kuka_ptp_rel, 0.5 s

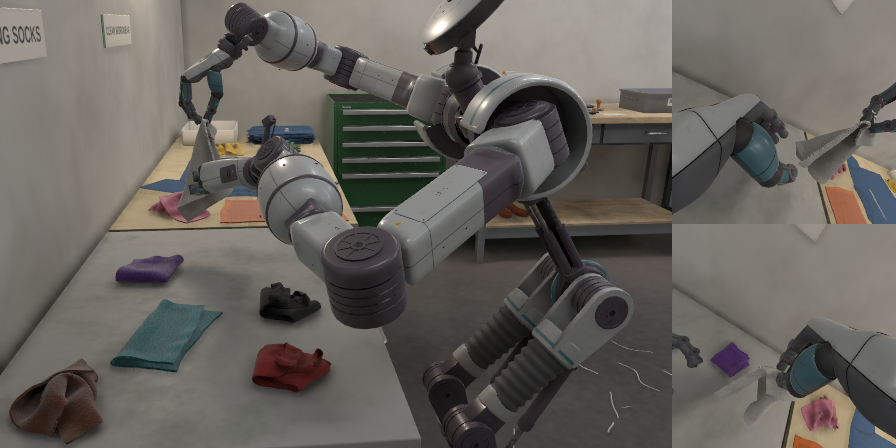R joints 138 64 -86 113 77 -81 49, 719 -296 1171, 0 0 -100, 100 1 0, 2, tips 22 50 152, 30 72 154, 6 72 154. L joints 97 40 -72 126 31 -49 131, 673 -125 1046, 7 -92 -39, -98 -12 13, 52, tips 22 -22 153, 30 -94 154, 6 -94 155. Torso joints 392. Base. Camera 586 1332 1394, -12 -95 -30, -99 12 1

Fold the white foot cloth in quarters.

R: PTP_REL {A1 -0.17, A2 -0.02, A3 -0.11, A4 0.07, A5 -0.12, A6 0.10, A7 0.11}
R: GRIP(0.0)
L: PTP_REL {A1 -3.88, A2 -4.77, A3 1.29, A4 -2.12, A5 -6.35, A6 -0.55, A7 4.45}
L: GRIP(52.0)
SET_torso({t1 1.7})
